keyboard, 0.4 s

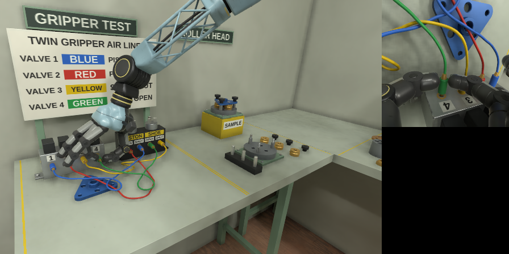R -258 329 614, -32 91 -25, -68 -41 -61, 11, tips 0 -20 159, 30 95 176, 0 14 161, -30 95 176. Camera 369, 2 33 95, 100 -5 0

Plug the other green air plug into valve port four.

> d1 f8 s7 i6 e1 j4 z6 thumb 0 2 -1 index 0 24 -15 middle 0 1 -1 ring 0 23 -15
